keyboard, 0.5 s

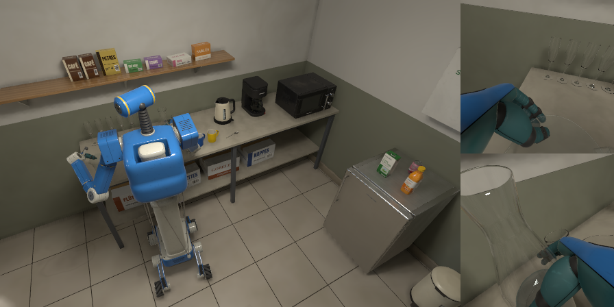R -577 1341 1926, -83 44 35, 39 0 92, 96, tips 14 -22 118, 21 107 124, 4 102 126. L -1008 1309 1437, 48 70 53, 82 -16 -55, 8, tips 15 -34 124, 21 -57 126, 4 -57 126. Base. Camera 1433, 1 66 75, 100 -1 0

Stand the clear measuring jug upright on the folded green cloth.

R> middle 0 -7 0 L> x8 thumb 1 -13 -4 index 0 11 -3 middle 0 6 -2
